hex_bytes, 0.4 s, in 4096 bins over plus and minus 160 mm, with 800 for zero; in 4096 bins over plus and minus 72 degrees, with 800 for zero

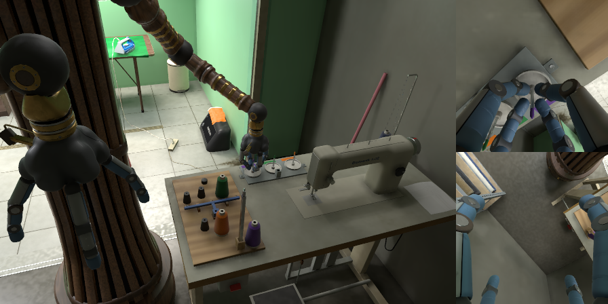R -252 457 418, 0 100 0, 90 0 45, 195, tips 0 -110 179, 109 0 179, 0 109 179, -109 0 179. L 144 959 1191, 1 100 0, -94 1 -35, 21, tips 0 20 179, 19 1 179, 0 -20 179, -21 0 178. Base. Camera 1010, 2 60 80, 100 -3 0

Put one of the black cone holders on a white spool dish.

8027FC7FF8008008000008008008008008008008008008008008008008AA9F54687F98018C9B328008B08008B37F87FC8007577FD748800808800800800
